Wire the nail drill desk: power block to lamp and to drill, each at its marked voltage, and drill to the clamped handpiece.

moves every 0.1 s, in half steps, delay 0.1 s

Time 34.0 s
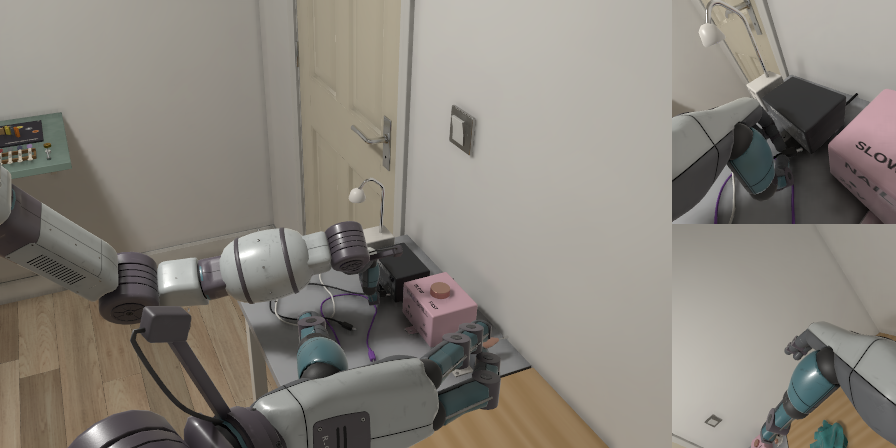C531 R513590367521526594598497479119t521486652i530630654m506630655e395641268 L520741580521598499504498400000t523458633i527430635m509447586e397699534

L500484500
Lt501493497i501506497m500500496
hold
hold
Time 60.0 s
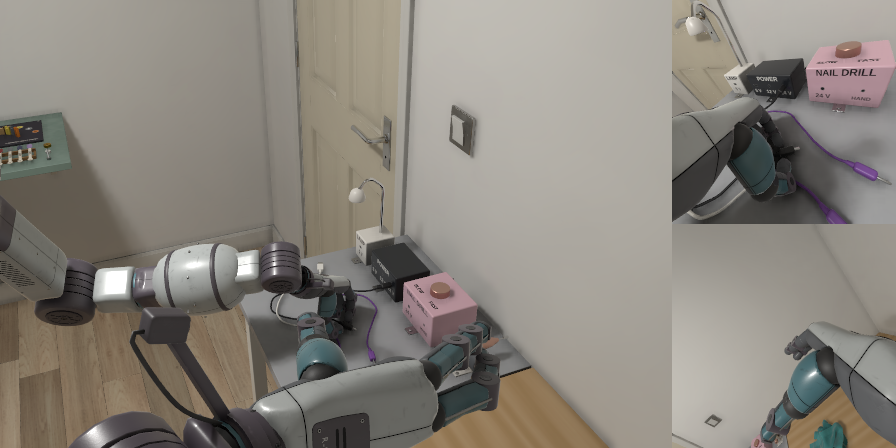C531 R513590367521526594598497479119t521486652i530630654m506630655e395641268 L502746556523596486457498410012t524465633i526420635m509445593e362707540

Lt501492497i502508497
L501504502t501490497i502509497m500500496
Lt501491498i501507498m500500496
L501502502t500495499m500500496
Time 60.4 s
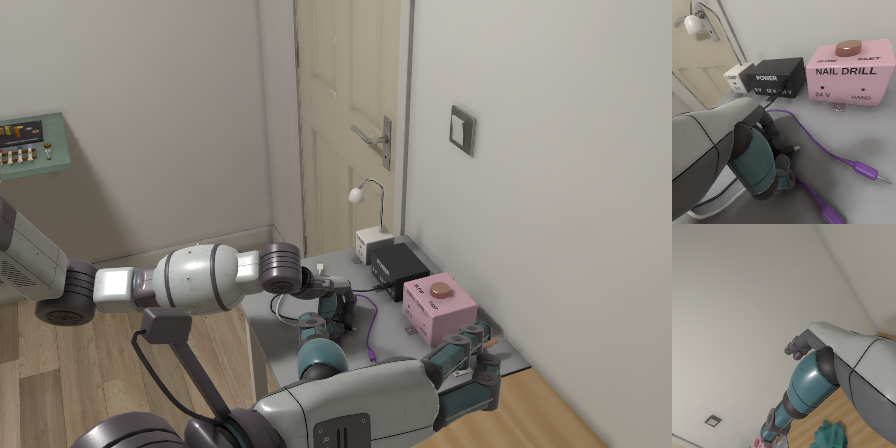C531 R513590367521526594598497479119t521486652i530630654m506630655e395641268 L502746556523596486457498410001t525458630i528427632m509446588e362707540

Lt500493499i500506498m500500496
Lt500492498i501508497m500500496
Lm500500496
Lt501491497i502509497m500500496
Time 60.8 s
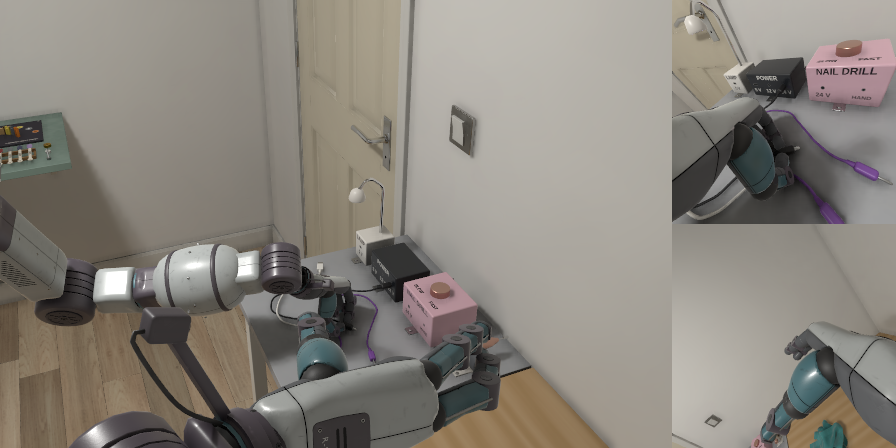C531 R513590367521526594598497479119t521486652i530630654m506630655e395641268 L502746556523596486457498410000t525456631i527428633m509446582e362707540

L500500500m500499497
L500496500i502509496
L500490500t501490497i501510496m500499499
L500484500t500493498i500507497
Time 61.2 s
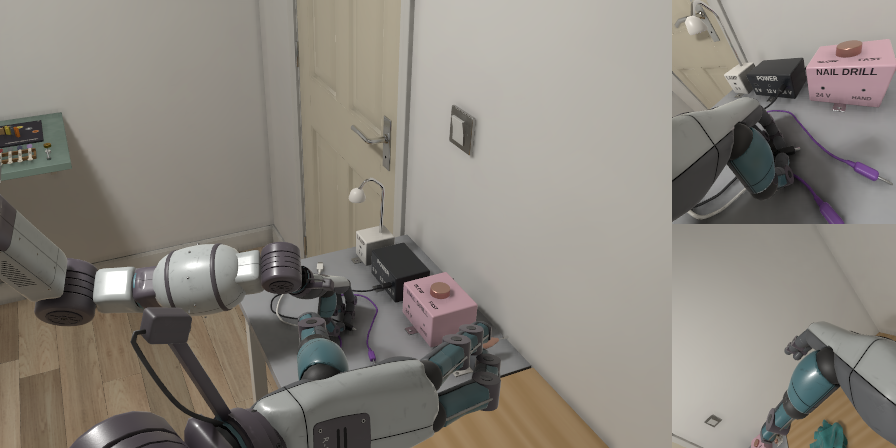C531 R513590367521526594598497479119t521486652i530630654m506630655e395641268 L502746556523596486457498410000t525456632i528428634m509445579e362707540

L500480500t500497499i500504498
L500478500
L500474500e504492511
L500474500t501496499e505490513
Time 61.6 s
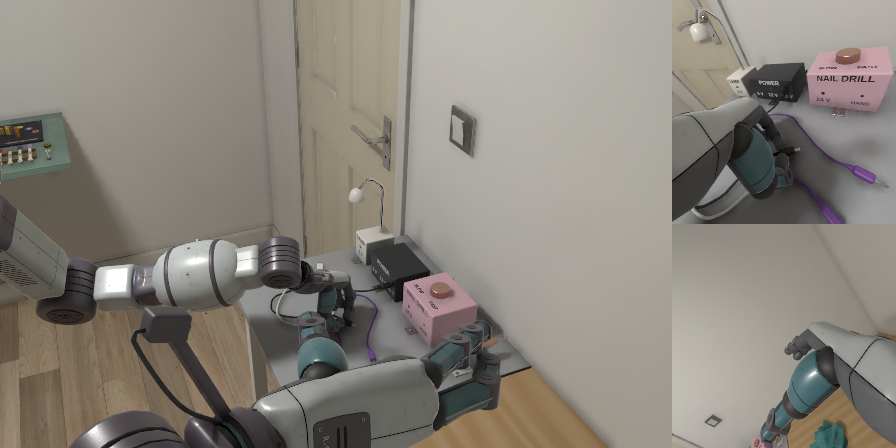C531 R513590367521526594598497479119t521486652i530630654m506630655e395641268 L502741556524596486457498410000t524456632i527428635m509444578e363706542

L501480502
hold
L500498500
hold
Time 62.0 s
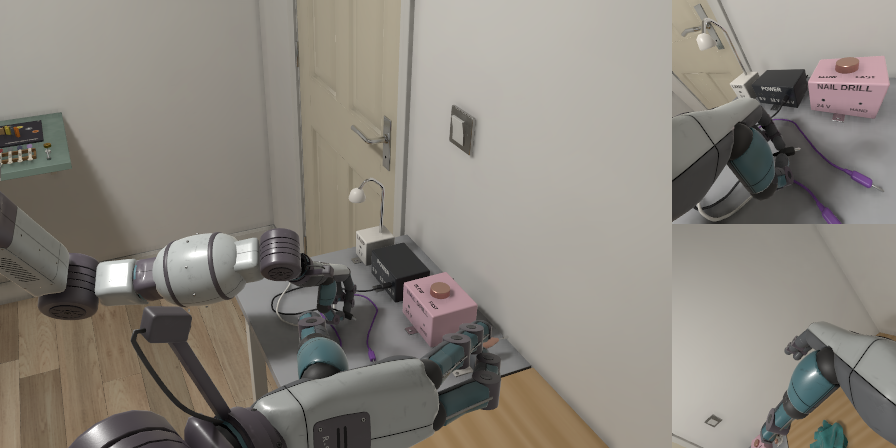C531 R513590367521526594598497479119t521486652i530630654m506630655e395641268 L502738557523596486457498410000t524456632i527428635m509444578e363705543

hold
L504480499500496500500
L509462495500490500500
L518456491502472499500t501495498i501505498
L526470489503454501500
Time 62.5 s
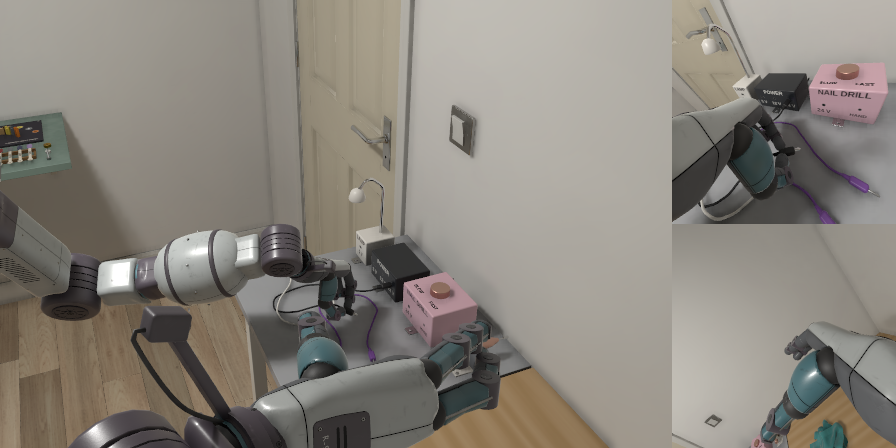C531 R513590368521526594598497479119t521486652i530630654m506630655e395641268 L503733556525596488462498408000t524456632i527428635m509444578e368706540

L533486484503438501500e595516426
L536500483503428501500t501494497i501507497e606510415
L536510483505422502500t501492497i501508496e614500410
L537512485505424502500t501491497i502509496e618488413
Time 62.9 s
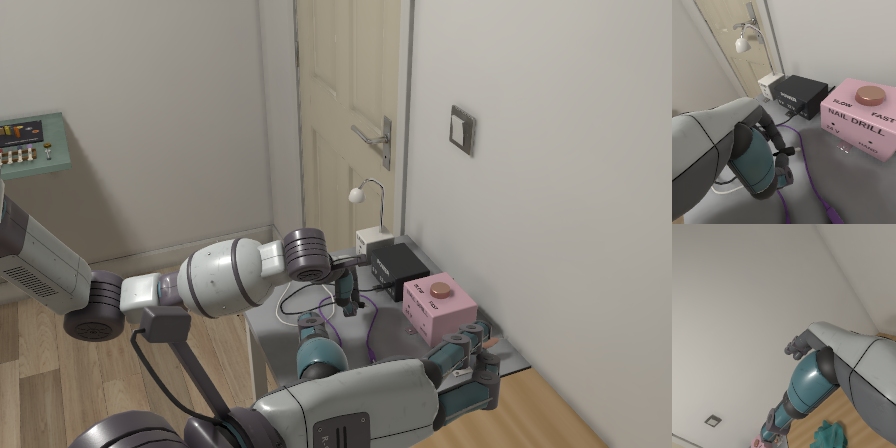C531 R513590367521526594598497479119t521486652i530630654m506630655e395641268 L510730554527596500507499400000t524456632i527428635m509444578e388708523

L538516487505434502500t501490496i502510495e609478425
L537522491505446502500t501489495i502511494
L532528499505466502500
L523530505503486501500
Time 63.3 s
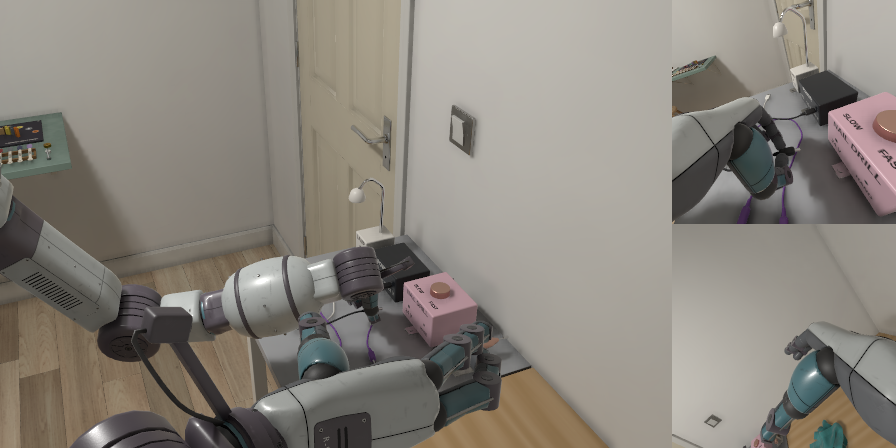C531 R513590367521526594598497479119t521486652i530630654m506630655e395641268 L517734552523596515549502413000t524456632i527428635m509444578e407703510

L510520505
hold
L502498499t502491496i502509495
Lt501495498i501506497
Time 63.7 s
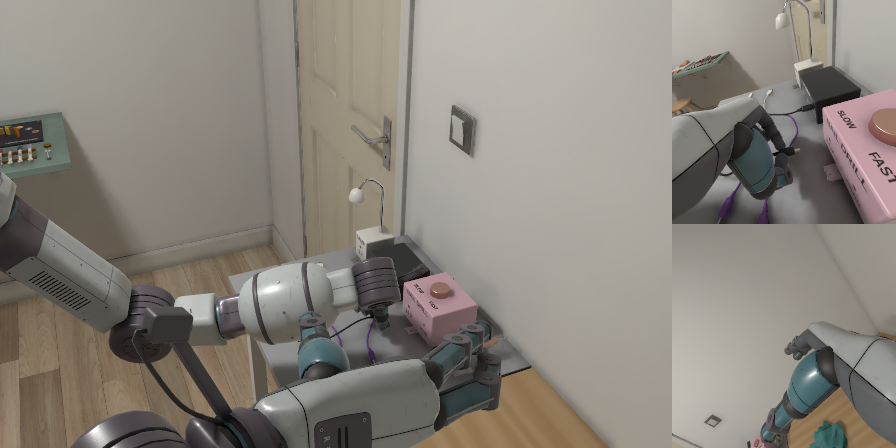C531 R513590368521526594598497479119t521486652i530630654m506630655e395641268 L520737553522596516551503414000t524456632i527428635m509444578e409703510

L503500501t501496499i501505498
L516500509500498500500
L529498517
L536498519
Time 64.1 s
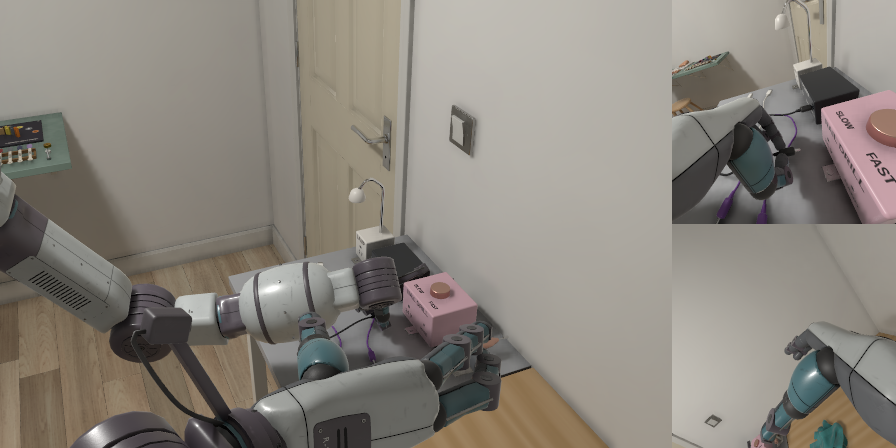C531 R513590367521526594598497479119t521486652i530630654m506630655e395641268 L521738553522596516551503414000t524456633i527428635m509444578e410702510

L533500516t501494498i501506497
L528500513t501495498i501505497
L525498510500500500500t501494497i501507496
L517500507t501496498i501505498
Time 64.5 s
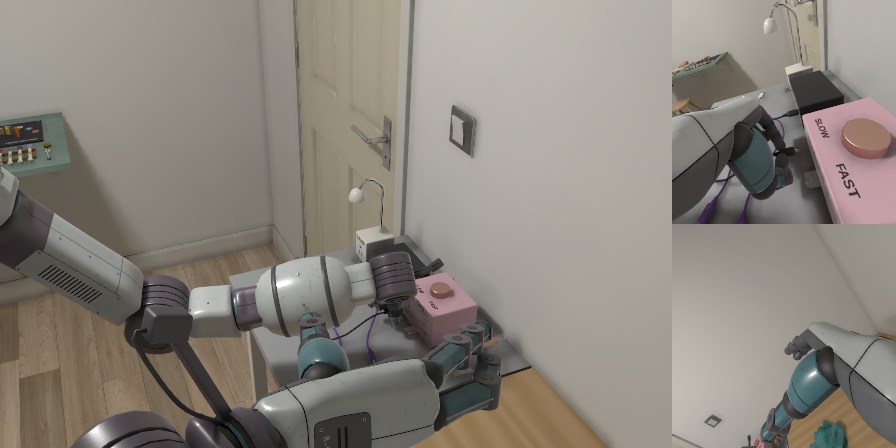C531 R513590367521526594598497479119t521486652i530630654m506630655e395641268 L529737557521596516552503415000t524456633i527428635m509444578e418696510

L512498504
L507500502
L504498501
L503500501
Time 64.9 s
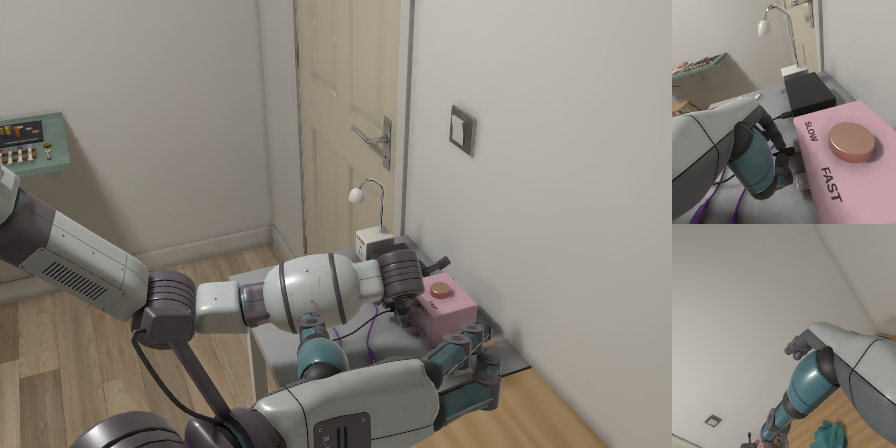C531 R513590367521526594598497479119t521486652i530630654m506630655e395641268 L531737558521596516552503415000t524456632i527428635m509444578e420695510

L501502504
L503500501
L504498499
L504500501
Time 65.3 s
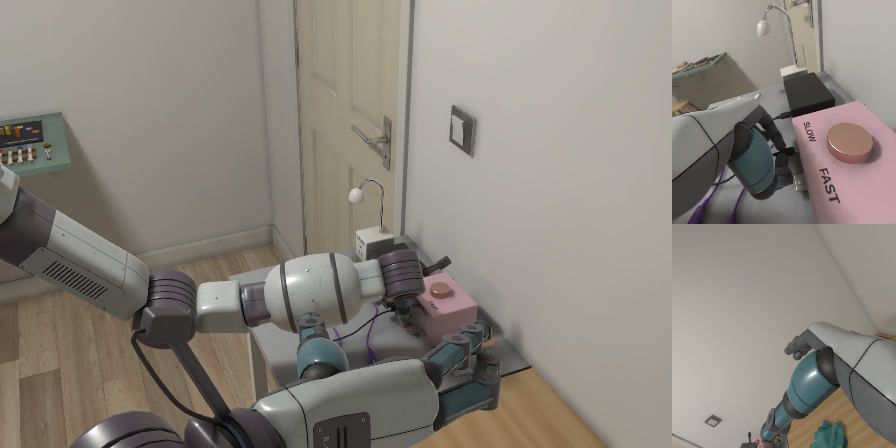C531 R513590367521526594598497479119t521486652i530630654m506630655e395641268 L531737558521596516552503415000t524456632i527428635m509444578e421694510

L503504503t502495498i501505497
L505502502t502494498i501507497
L507498502500498500500t502493497i501508496
Lt502491496i501509495
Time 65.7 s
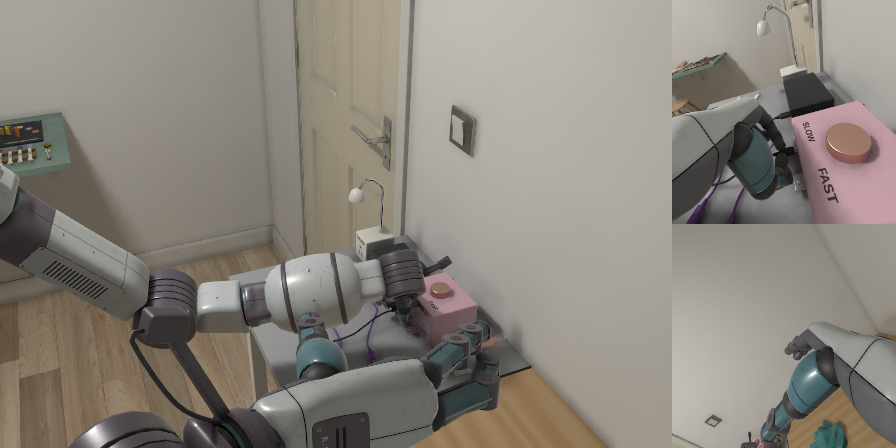C531 R513590367521526594598497479119t521486652i530630654m506630655e395641268 L532737558521596516552503415000t524456632i527428635m509444578e421694510

L505502502500498500500t502490496i502510495
Lt502489495i502511494
hold
hold
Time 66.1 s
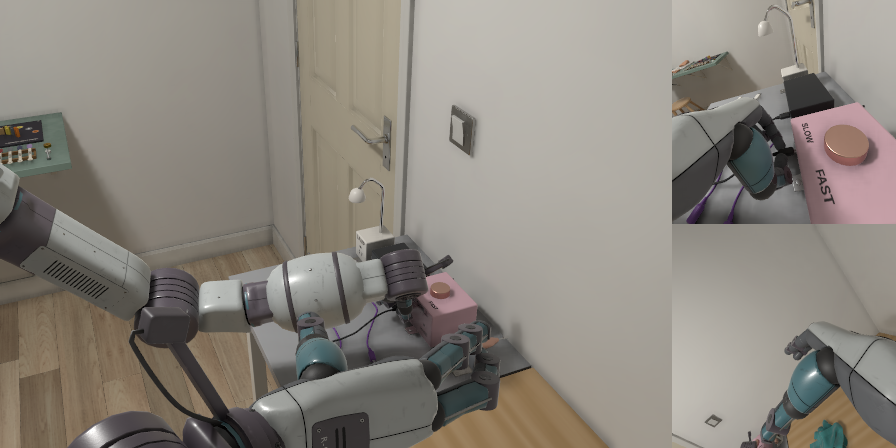C531 R513590367521526594598497479119t521486652i530630654m506630655e395641268 L532737558521596517553503415000t523456632i527428635m509444578e422693510

L507502502500496500500t504487494i503513493
L511502500500494500500t505479489i505520487m500500501
L513502500500494500500t505477487i505522485
L514502503498494501500t506476487i505524485
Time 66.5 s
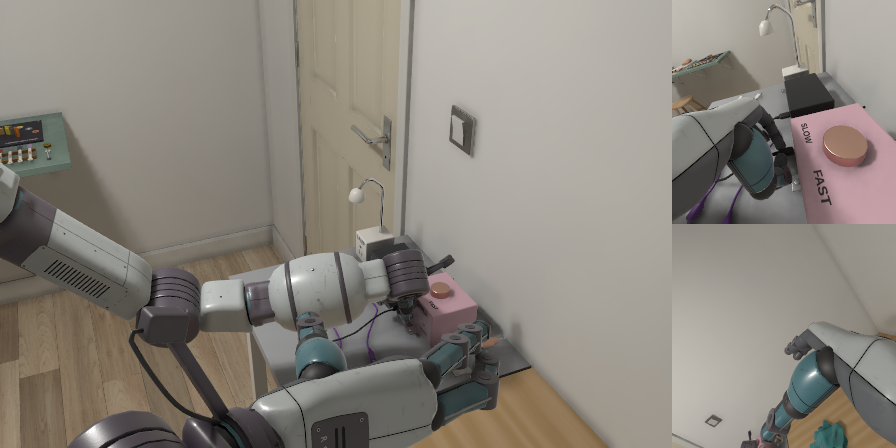C531 R512590367521526594598497479119t521486652i530630654m506630655e395641268 L533737558521596517555503417000t523455632i527428635m509444579e424692509

L515502505498494501500t506477487
L517502505501494502500m500500499
L519502506501494502500t506477487
L519502506500494500500
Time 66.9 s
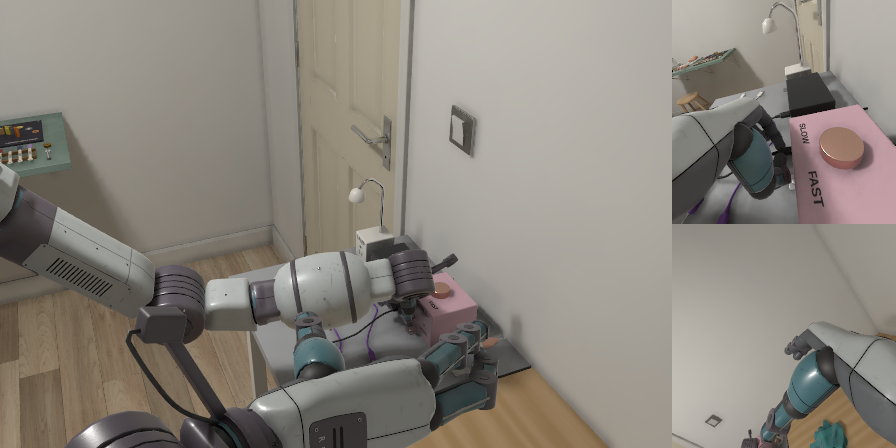C531 R512590367521526594598497479119t521486652i530630654m506630655e395641268 L534737558520596518559503419000t522454631i527428635m509444579e427690508

L519500506500496500500
L521500505498496501500
L521500505
L523500505
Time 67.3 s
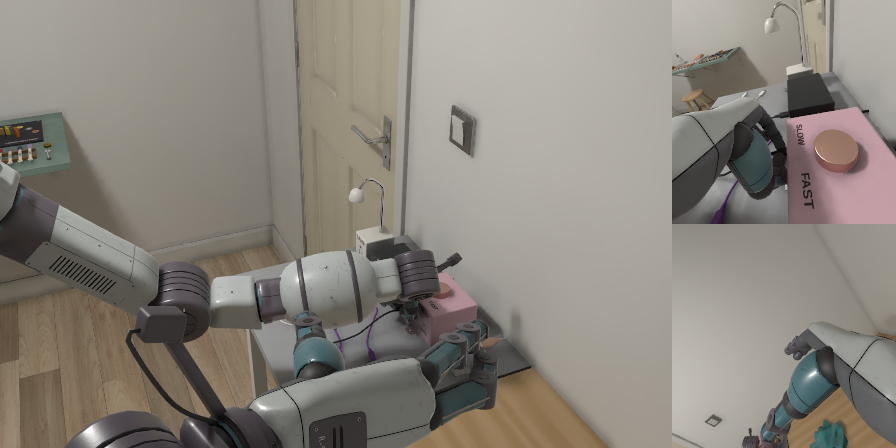C531 R512590367521526594598497479119t521486652i530630654m506630655e395641268 L535737559520596519562502422000t519453631i527427635m509444578e429688507

hold
hold
hold
L518500504501502502500
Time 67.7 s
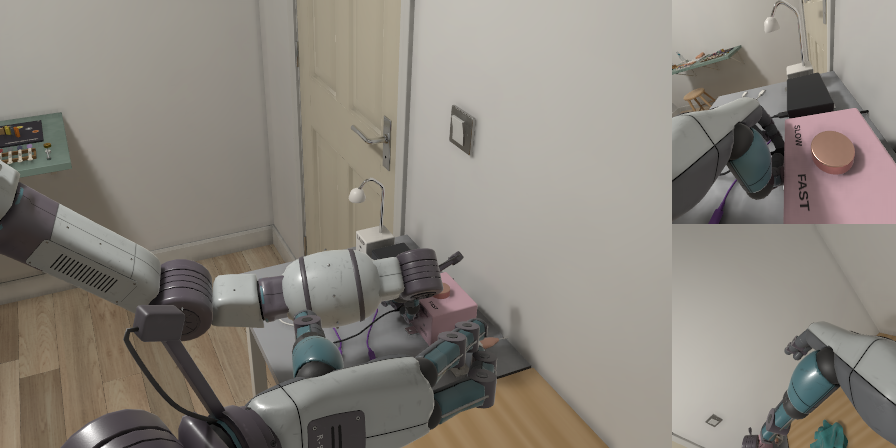C531 R512590367521526594598497479119t521486652i530630654m506630655e395641268 L535738559520596518562502422000t518453631i527427635m509444578e430687507

L520500501
L522500501
L524500502
hold
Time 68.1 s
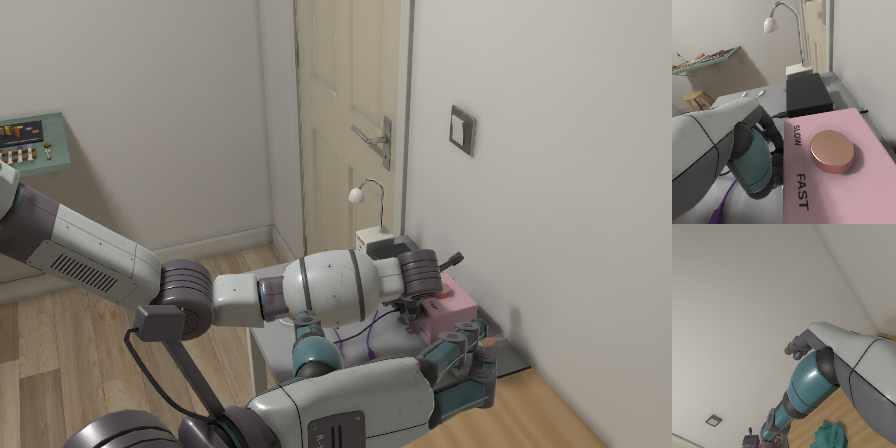C531 R512590367521526594598497479119t521486652i530630654m506630655e395641268 L536738559520596519562503422000t517452631i527427635m509444578e430687507

L525498504
hold
hold
hold
